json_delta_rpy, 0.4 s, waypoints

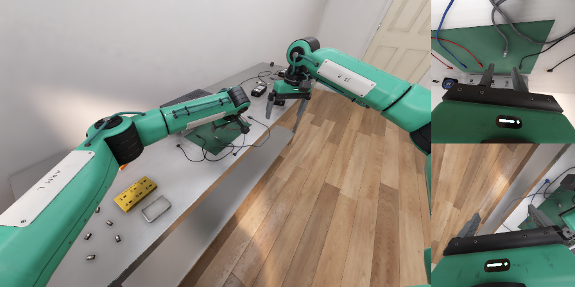R 653 -313 176, 0 0 -100, 0 100 0, 110. L 742 -76 67, 46 26 -85, -48 88 1, 40. Camera 141 -11 499, 75 -7 -65, -9 -100 0

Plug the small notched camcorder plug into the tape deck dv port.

{"right": {"position": {"x": -0.1, "y": 0.2, "z": 0.1}, "rotation": {"roll": -0.1, "pitch": -0.1, "yaw": 0.0}}, "left": {"position": {"x": 0.5, "y": -0.8, "z": -5.0}, "rotation": {"roll": 0.0, "pitch": -0.7, "yaw": 0.3}}}
